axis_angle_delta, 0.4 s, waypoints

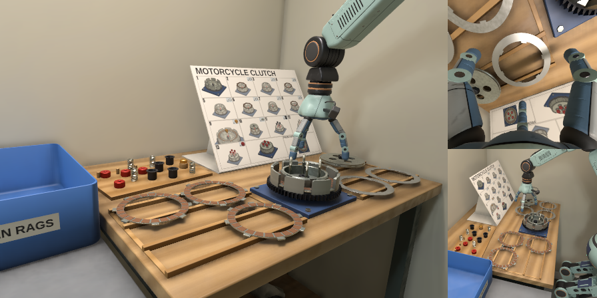R 493 -22 57, 0 0 -100, 77 64 0, 142, tips 0 -80 146, 70 40 146, -69 40 146. Base. Camera -110 584 258, 85 -47 -24, -48 -88 4

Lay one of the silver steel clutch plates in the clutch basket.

position: -0.3 -0.1 -4.2; rotation: -0.02 -0.04 -1.00 2.3; thumb: 0.0 0.0 0.0; index: 0.0 0.0 0.0; middle: 0.0 0.0 0.0
